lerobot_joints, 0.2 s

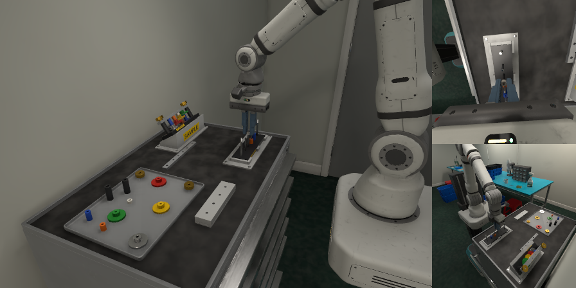R joints 11 8 123 0 48 -99, 450 -76 76, 0 0 -100, 100 -3 0, 11. Torso joints 517. Base. Camera 207 726 457, 36 -81 -46, -92 -40 -2
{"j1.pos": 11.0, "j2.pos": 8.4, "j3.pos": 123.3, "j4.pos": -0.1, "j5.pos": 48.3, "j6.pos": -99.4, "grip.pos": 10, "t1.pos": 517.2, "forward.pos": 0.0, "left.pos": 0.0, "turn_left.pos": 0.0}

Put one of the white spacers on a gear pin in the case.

{"j1.pos": 11.0, "j2.pos": 9.0, "j3.pos": 123.7, "j4.pos": -0.1, "j5.pos": 47.3, "j6.pos": -99.4, "grip.pos": 0, "t1.pos": 517.2, "forward.pos": 0.3, "left.pos": 0.0, "turn_left.pos": 0.0}
